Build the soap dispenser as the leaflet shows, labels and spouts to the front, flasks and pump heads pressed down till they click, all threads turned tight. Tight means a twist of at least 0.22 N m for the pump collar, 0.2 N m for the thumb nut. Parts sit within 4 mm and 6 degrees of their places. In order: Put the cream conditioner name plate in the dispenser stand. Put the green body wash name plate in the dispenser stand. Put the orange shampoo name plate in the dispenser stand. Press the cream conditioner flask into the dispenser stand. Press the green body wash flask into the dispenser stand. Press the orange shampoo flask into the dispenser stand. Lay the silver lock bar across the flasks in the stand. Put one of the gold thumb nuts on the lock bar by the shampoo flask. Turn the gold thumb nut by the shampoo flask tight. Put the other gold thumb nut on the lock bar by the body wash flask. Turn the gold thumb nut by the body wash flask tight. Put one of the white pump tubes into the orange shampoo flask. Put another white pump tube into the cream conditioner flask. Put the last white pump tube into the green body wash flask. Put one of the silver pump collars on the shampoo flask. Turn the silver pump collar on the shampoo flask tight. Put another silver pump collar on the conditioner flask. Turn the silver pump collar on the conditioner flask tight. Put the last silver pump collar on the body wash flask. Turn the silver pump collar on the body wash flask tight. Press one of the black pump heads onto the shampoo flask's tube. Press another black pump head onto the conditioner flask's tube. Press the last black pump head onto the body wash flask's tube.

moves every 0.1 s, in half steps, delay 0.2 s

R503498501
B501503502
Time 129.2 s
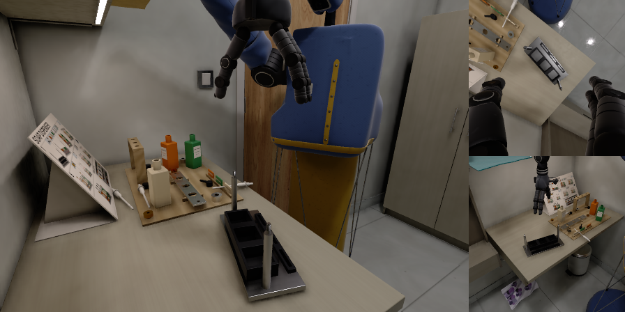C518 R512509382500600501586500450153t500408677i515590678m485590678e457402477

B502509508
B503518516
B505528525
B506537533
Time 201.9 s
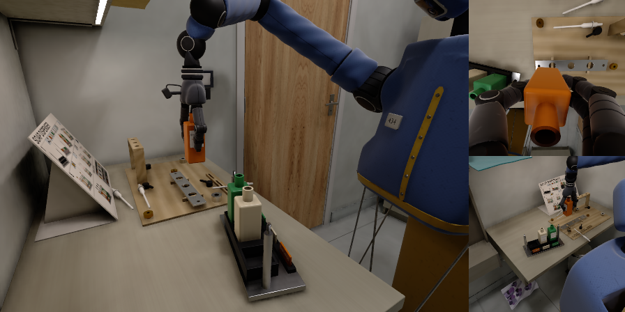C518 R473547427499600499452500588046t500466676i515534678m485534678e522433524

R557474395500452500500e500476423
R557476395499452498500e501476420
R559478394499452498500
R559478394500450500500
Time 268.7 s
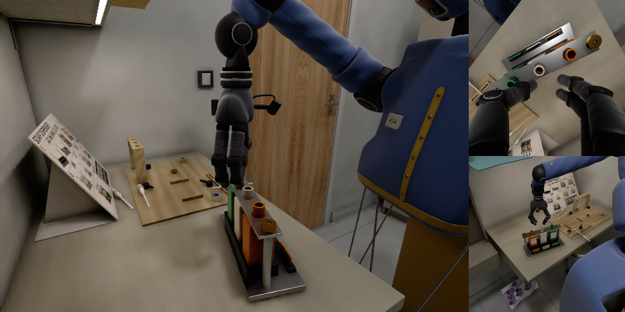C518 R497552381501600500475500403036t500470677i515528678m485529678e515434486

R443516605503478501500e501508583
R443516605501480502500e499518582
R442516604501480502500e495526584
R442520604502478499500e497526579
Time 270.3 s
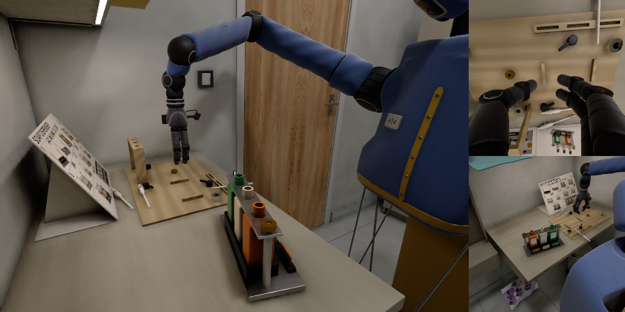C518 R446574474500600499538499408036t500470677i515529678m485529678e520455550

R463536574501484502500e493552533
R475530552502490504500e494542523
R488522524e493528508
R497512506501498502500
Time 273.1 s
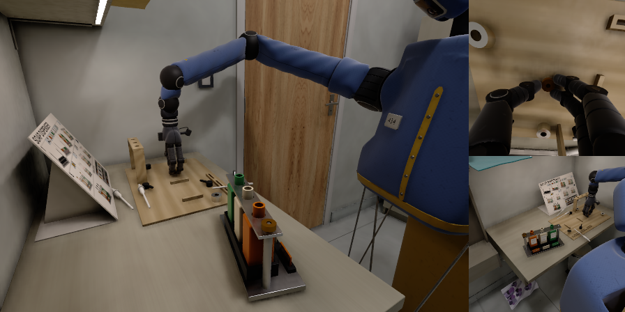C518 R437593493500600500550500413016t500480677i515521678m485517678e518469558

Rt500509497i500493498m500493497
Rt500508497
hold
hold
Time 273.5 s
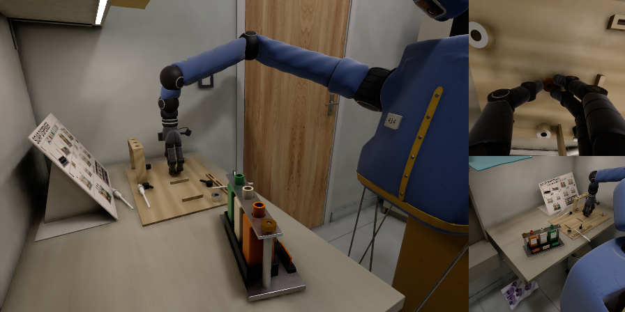C518 R437593493500600499550500413014t500482676i515520678m485517678e518469558

R503486496
R506476494500494500500t500509497i500492498
R512468484500478500500e503476489
R522466473503460501500t500510496i500492497m500493497e503472485
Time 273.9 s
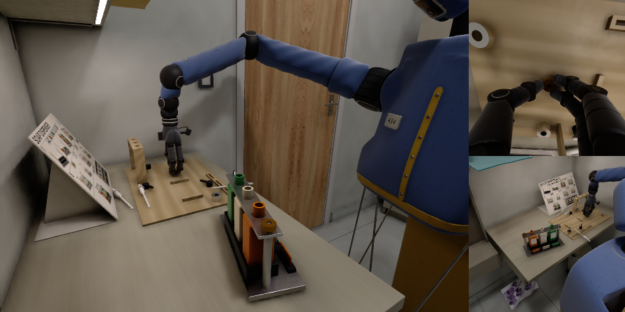C518 R437591492500600499551500414014t500482676i515520678m485517678e518468558

R535466456503440501500i500491497m500492497e498492492
R545470449502424499500t500512495i500490496m500491497e498498496
R548472445499416498500e498486488
R546470441500414500500e500472479
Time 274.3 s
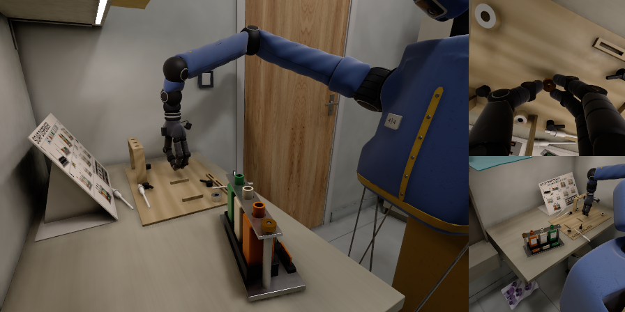C518 R443585484499600500582501443014t500482676i515520678m485517677e519464557

R548470441500414500500e500468475
R550472441502414499500e501468472
R550472441502414499500e501468472
R549472442499414498500e500474475
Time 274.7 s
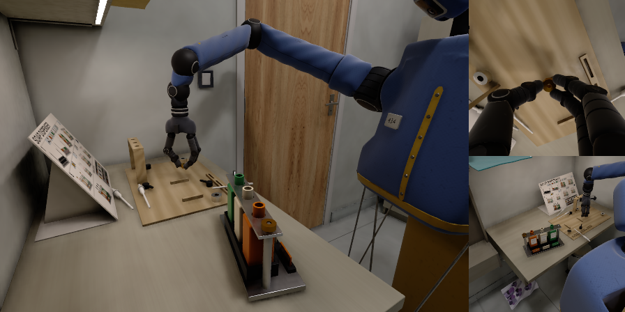C518 R453579472499600500600501505014t500482676i515520677m485517678e520456552

R548472445499416498500e495496487
R549470444499416498500e494496485
R549470442500416500500
R548468441500414500500
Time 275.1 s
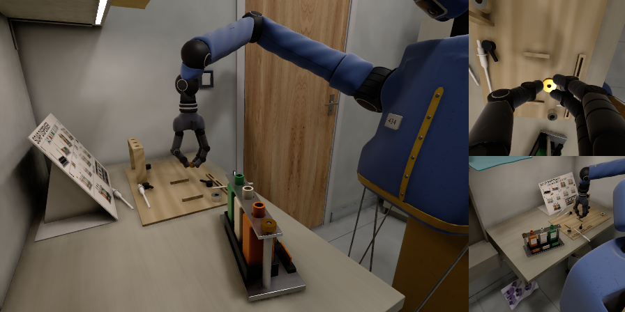C518 R463574460500600500577500564014t500482676i515520677m485517678e520452547

R550468441502416499500
R550468441502416499500e504462461
R549466442499416498500e507460462
R549468442499414498500e508464464
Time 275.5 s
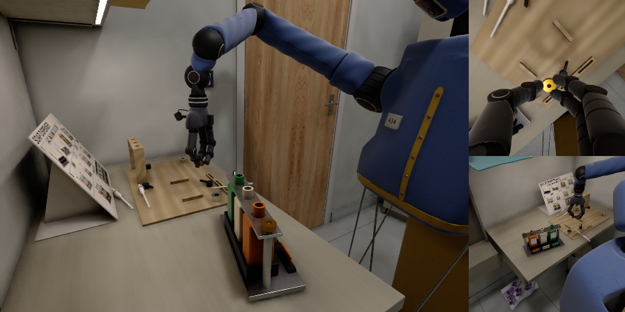C518 R473567447500600501523499597014t500482676i515520677m485517678e521443539

R547466443500414500500e507466462
R549466442499416498500e508466460
R548464441499416498500e510464459
R549468442500416500500e511466458
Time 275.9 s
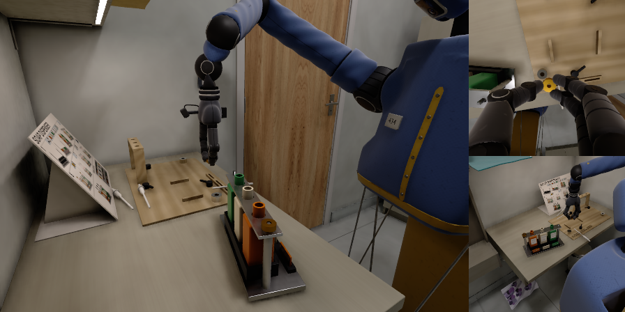C518 R483561435500600500460500592014t500482676i515520677m485517678e523434530

R549468442500416500500e512466455
R547468443500416500500e514466454
R548472441500414500500e514468454
R544476442502418499500e511472453
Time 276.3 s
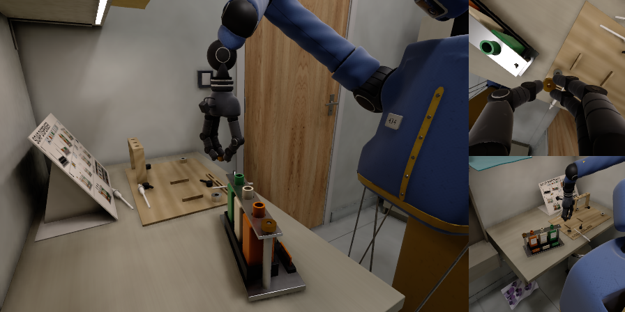C518 R493554422500600501413499550014t500482676i515520677m485517678e526425520

R535488456501438497500e505484463
R523502472499460498500e499494478
R511512487500480500500e491506491
R504514495500492500500e487512498
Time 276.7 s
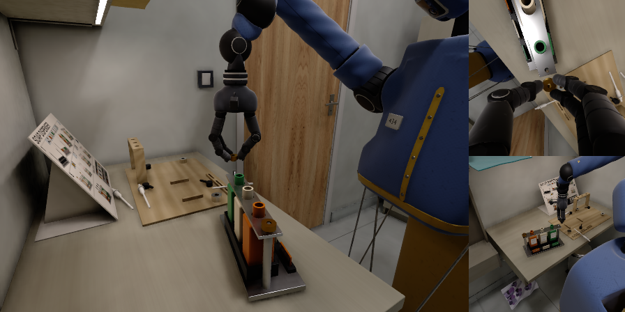C518 R501552413500600501400500504014t500482676i515520677m485517678e528420511

Re492510502
R504502498
R504498498
hold
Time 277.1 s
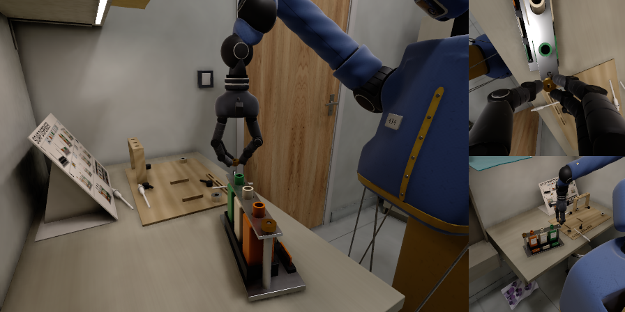C518 R501554413500600501400500500014t500482676i515520677m485517678e527421510

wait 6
R503500496498500501500
R502502492
R501502488
R500500487498500501500
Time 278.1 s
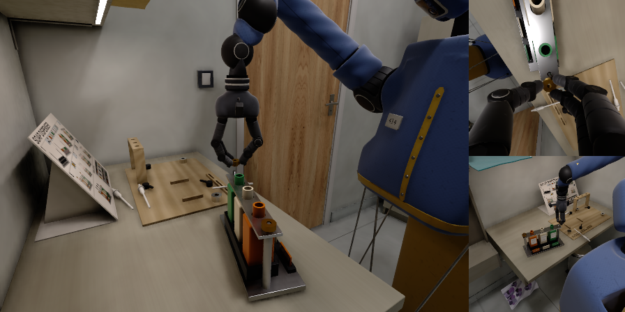C518 R501555412500600500400500500014t500482676i515520677m485517678e527422510

R501500488
R502504492
R502506495
R501508497
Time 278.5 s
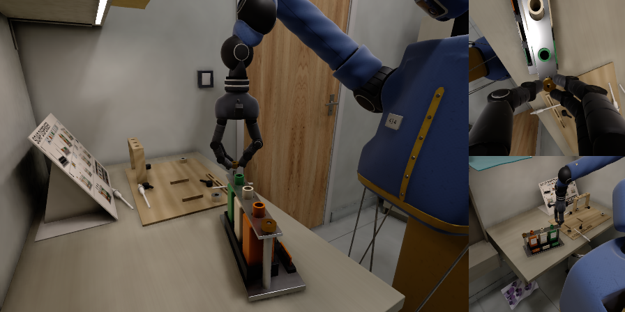C518 R501555410499600500400499500014t500482676i515520677m485517678e526423509

R502508499
R504508498
R504508498
R502508499
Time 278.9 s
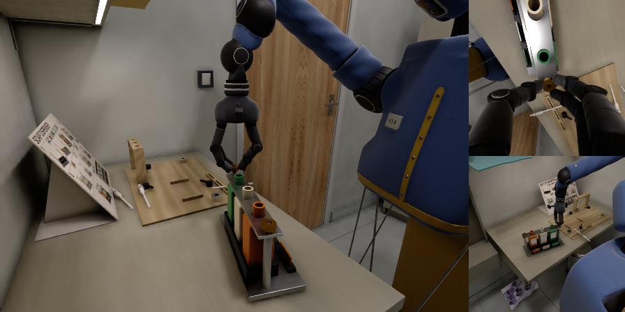C518 R500558410499600500400499500014t500482676i515520677m485517678e524424508

R502506499
R502506499
R502498499
R502496499
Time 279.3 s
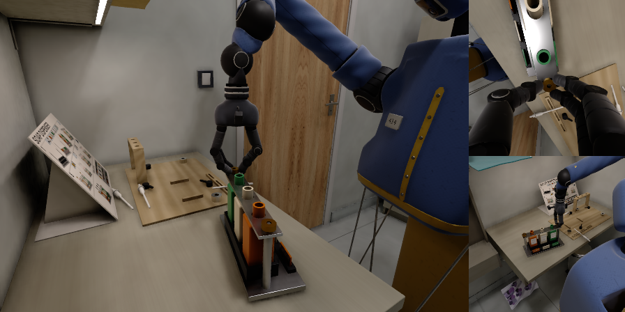C518 R500559410499600499400499500013t500482676i515520677m485516677e524425508

hold
hold
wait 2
R504498498500520500500t500510497m500492497
R503498496500542500500t500509497i500491497m500493497
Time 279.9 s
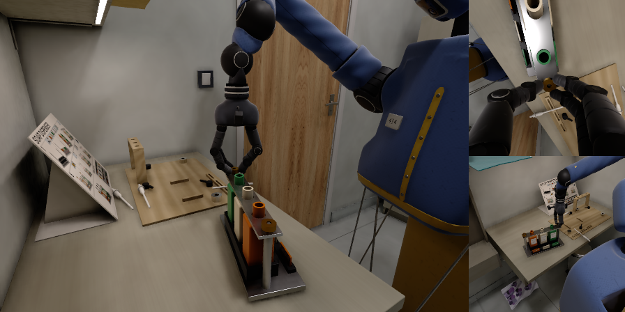C518 R500559410499600499400499500013t500482676i515520677m485516677e524425508

R503498496500566500500t500508497i500492497
R503498496500584500500i500493498m500494498e486518503
R503498496500594500500t500508497
R502498495500598500500t500508497m500495498
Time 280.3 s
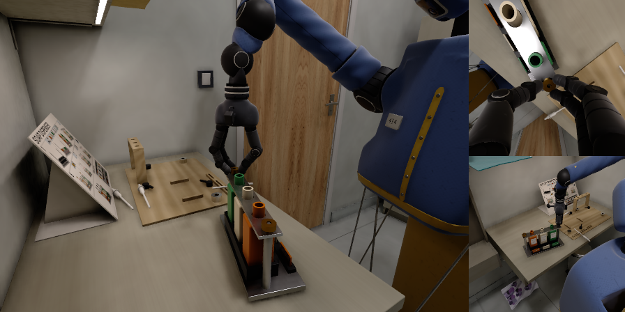C518 R500559409499600500411499545014t500482676i515520677m485516677e522428509

R500498496500600500500e483524502
R500498496500600500500
R501498497500598500500i500494498
R499498498500598500500e484522504
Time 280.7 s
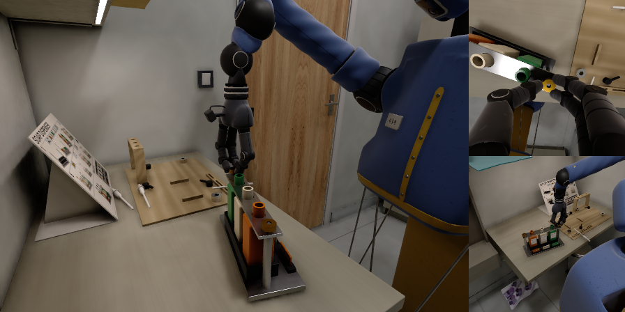C518 R500559408499600500465499594014t500482676i515519677m485516677e518432510

R499498498500600500500
R499500498500598500500
R500498500500600500500e486526503
R500498500502600499500
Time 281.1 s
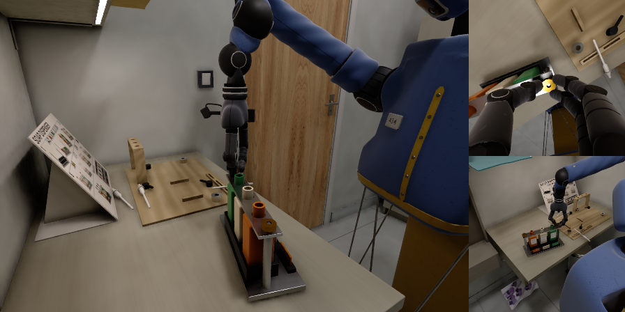C518 R499559408500600500538500593014t500481676i515519677m485516677e515437511

R500498500502598499500e487522505
R499498503500598500500
R501498502500598500500e488524511
R502498504500598500500
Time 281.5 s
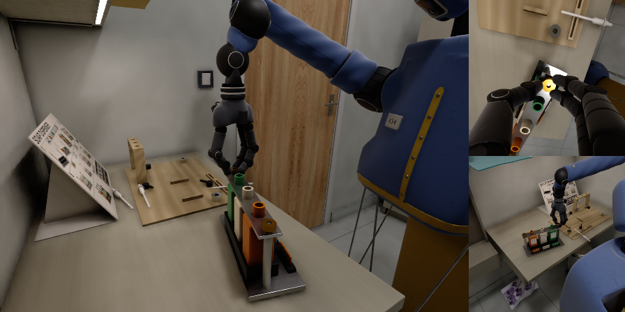C518 R499559408501600501591499542014t500481676i515519677m485516677e512442512

R502498504500598500500e490522510
R502498504500596500500
R504498503500596500500
R504500503499594498500e491522509
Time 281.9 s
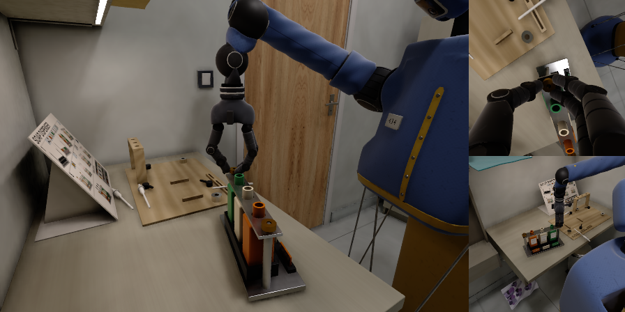C518 R498559409501600500595499470014t500481676i515519677m485517677e510446515

R504498503499594498500
R505498502500596500500
R505500502502596499500e490522507
R507498501499592498500
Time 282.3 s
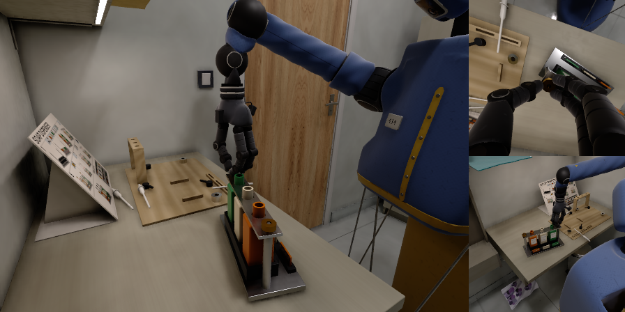C518 R499559410501600499552499415014t500482676i515519677m485517677e508451517

R507498501500588500500e495514507
R507498501500588500500e506486499
R508498498500590500500e508482498
R508498498499594498500e501500502
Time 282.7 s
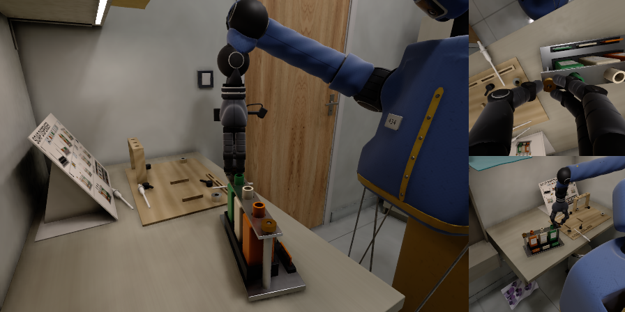C518 R499559410500600499487499401014t500482676i515520677m485517677e508451518

R505498497499594498500e495514503
R505498497500594500500
R507498496500584500500
R505498497500548500500e495510503
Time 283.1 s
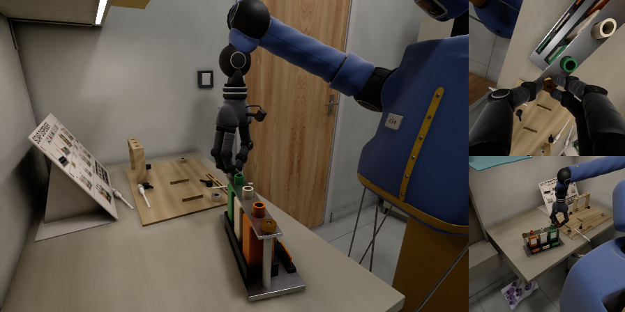C518 R500559410500600499426499433014t500482676i515520677m485517677e508452518

hold
R504498498500502500500
hold
hold
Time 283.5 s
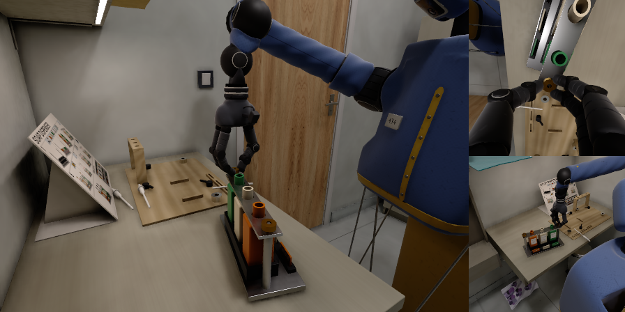C518 R500559410499600499413499451014t500482676i515520677m485517677e507453518

R504498498500496500500t500504499i500495499m500496499e504492500
R504498498500488500500t500501500i500499500m500499500e509482500
R502496499500470500500t500499500i500501500m500501500
R502496499500450500500t500498500i500502500m500503500
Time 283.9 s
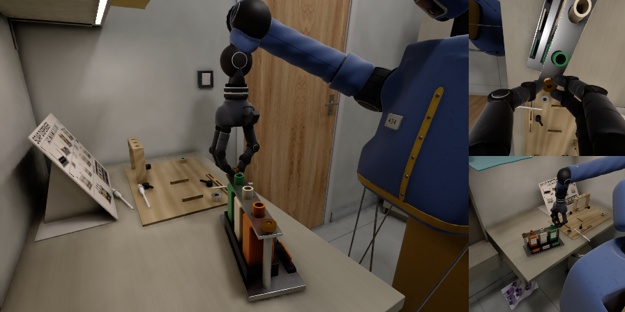C518 R500559410500600499415499448015t500482676i515520678m485518678e509450517

R502496499501430502500t500496500i500503500m500504500e506488499
R499492498501414502500i500503500
R501492497502406499500m500503500e509482495
R501496497502404499500e509484495
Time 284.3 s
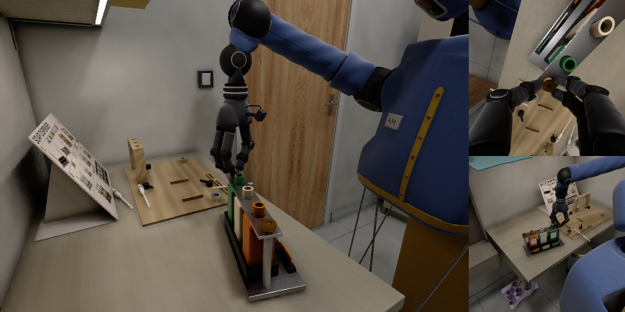C518 R500559410500600499450499413022t500478677i515524678m485522678e510447517

R499496498501404502500t500498500i500499500
R499498498501406502500t500497500m500501500e508486498
R501496497501404502500i500499500
R501496497500404500500e509484495
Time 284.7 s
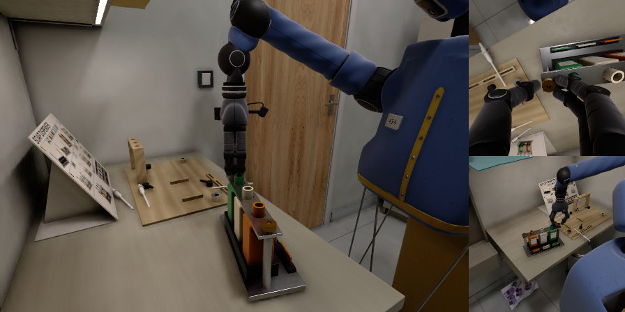C518 R499559410501600500520499402025t500476677i515524678m485523678e512443515

R501498497500404500500
R500498496501406502500e508484494
R500498496501406502500
R502496495500404500500e510482493
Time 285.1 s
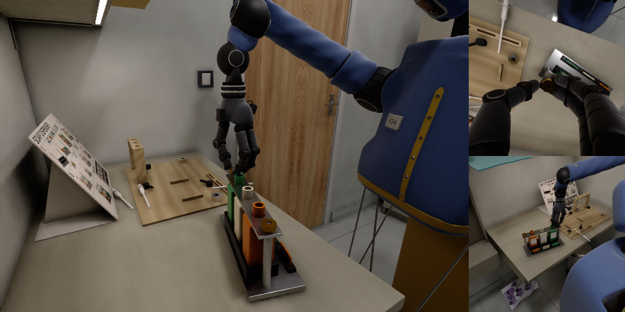C518 R499559410501600500580500440027t500475677i515524678m485523678e514439514

R503496496500404500500
R503496496500406500500e511480492
R503498496501406502500
R503498496501404502500
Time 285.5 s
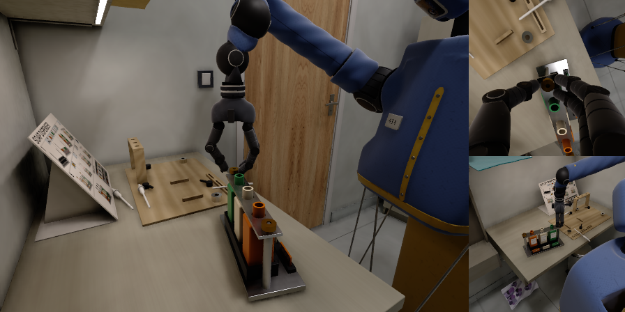C518 R499558409501600500600499507027t500475677i515524678m485523678e517435511

R504496495500402500500e512480493
R504496498500402500500
R504498498500400500500e514480492
R504498498500400500500
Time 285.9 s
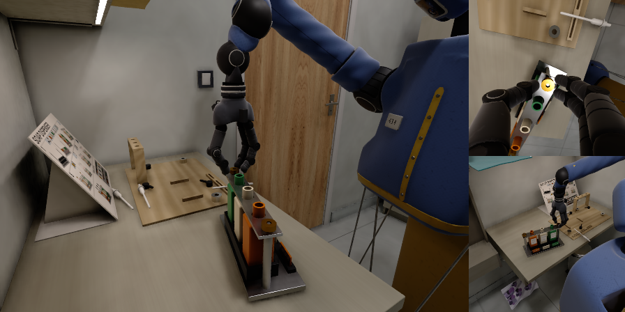C518 R499558409501600501569499572027t500475677i515524678m485523678e520430509

R505498497500400500500e514480492
R505498497498402501500
R505496497499402503500e516478492
R506498499501400502500
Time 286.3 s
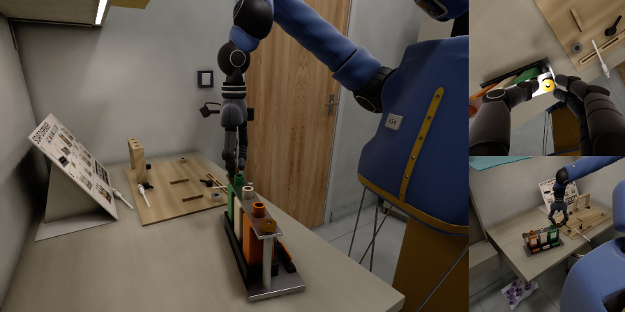C518 R499558409500600500502500600027t500475677i515524678m485523678e523425507

R504498500500400500500
R504500500500400500500e514482492
R504502503500400500500
R504500500501400502500e517480489
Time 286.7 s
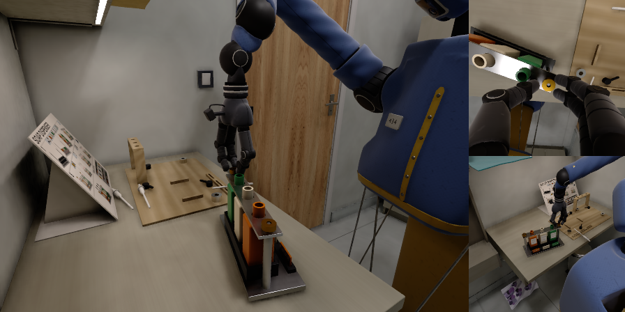C518 R500559409500600500433500574027t500475677i515524678m485523678e527420504

R503500501501402502500
R503498501500430500500
R502498499500472500500
hold
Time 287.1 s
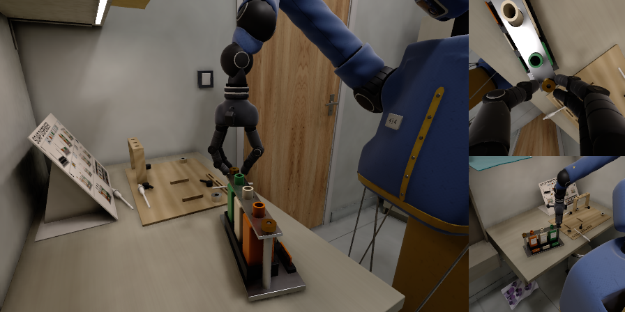C518 R500559409500600500401500517027t500475677i515524678m485523678e530416502

R504498498500500500500
hold
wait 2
R501498497500502500500t500505500i500495500m500496500
R501498497500504500500
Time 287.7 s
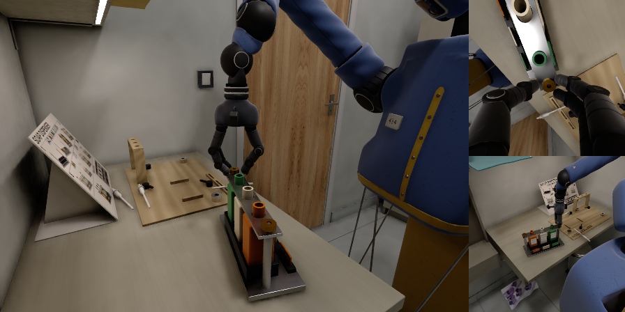C518 R500559409500600500401500514027t500475677i515524678m485523678e531416502

R502496499500506500500t500505500m500496500
R504496498500510500500t500505500i500495500m500496500
R504498498500518500500t500505500i500499500m500496500e497502499
R501498497500528500500t500501500m500501500
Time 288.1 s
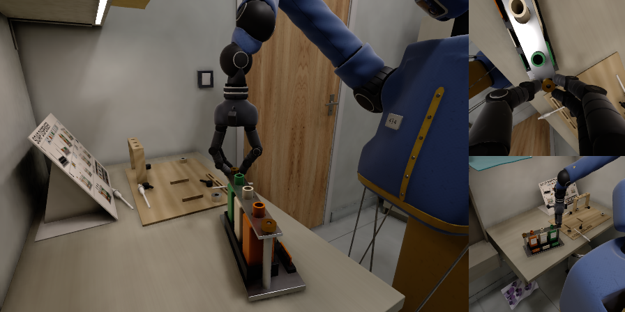C518 R500559409500600500402500519017t500480677i515520678m485519678e530416502

R503498496500546500500t500503498i500497499m500498499
R501498497500566500500t500506497i500494498m500496498
R501498497500584500500t500509496i500493497m500492497e482522509
R501498497500594500500m500493498
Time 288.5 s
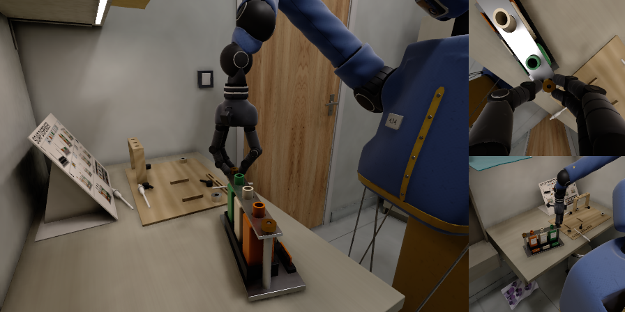C518 R500559409500600500414500551016t500481677i515519678m485519678e528418503

R501498497500598500500i500494498
R502498499500598500500e480524509
R500498500500600500500
R500498500500598500500
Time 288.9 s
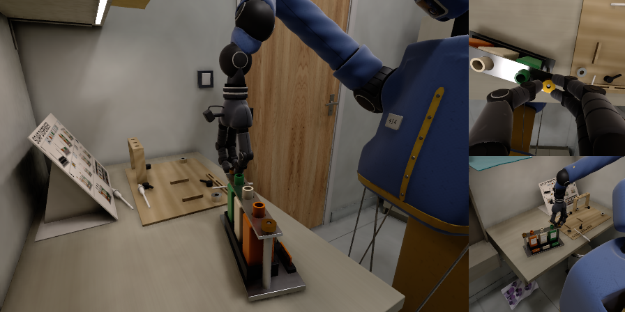C518 R500559408500600500469500595014t500481676i515518678m485518678e525423506

R500498500500600500500e482526509
R502498499500600500500
R502498499500598500500
R501498502499598498500e484524508
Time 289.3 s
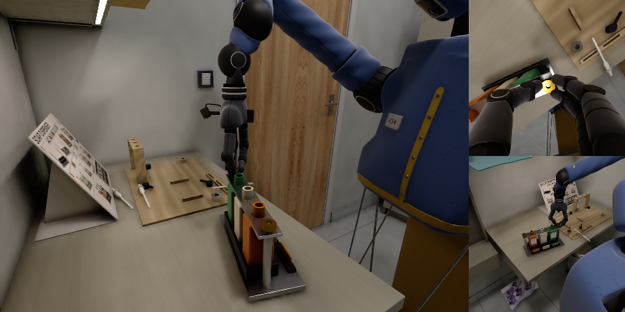C518 R499559409500600500542500591014t500481676i515517678m485518678e521428508

R501498502499600498500
R503498501502598499500
R503498501502598499500e484526508
R503498501500598500500
